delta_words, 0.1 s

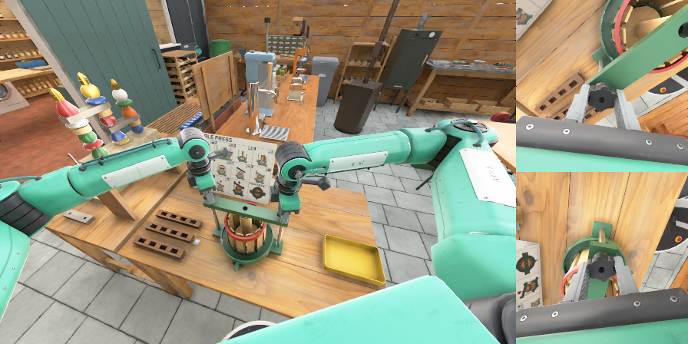R 78 455 311, -1 100 0, 9 0 -100, 35. L -167 457 383, 1 100 0, 43 0 -90, 35. Base. Camera 699, 0 67 74, 100 0 0

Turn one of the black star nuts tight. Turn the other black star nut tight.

R right 3 down 1 tipnear 1 cw 27 tipright 1 close 10 L right 1 cw 27 close 10 B500500500
